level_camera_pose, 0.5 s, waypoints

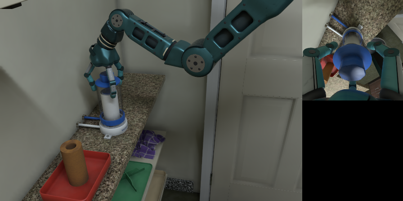R -167 438 859, 0 100 0, 99 0 -12, 85, tips 0 -51 152, 43 25 153, -44 26 153. Base. Camera 608, -2 50 87, 100 5 0
R458610465500600500599500488085t500500500i500500500m500500500 B500500500

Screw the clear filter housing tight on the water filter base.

R458610465500600500565500576090t500498500i503501500m499501500 B501500500
